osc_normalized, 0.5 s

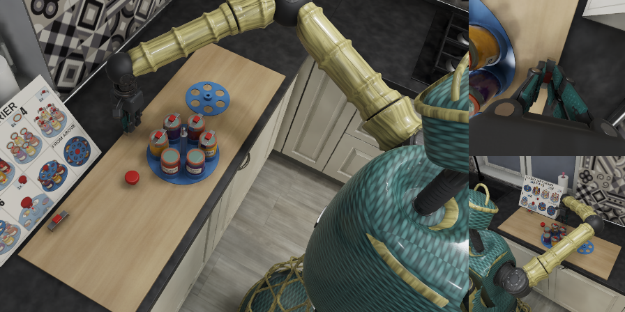R 841 -15 979, 0 0 -100, 100 4 0, 15. Base. Camera 234 544 2036, 22 -51 -83, -84 -54 11

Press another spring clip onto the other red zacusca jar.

[-0.358, 0.080, 0.523, -0.006, 0.000, 0.025, 1.00, 0.000, 0.000, 0.000]
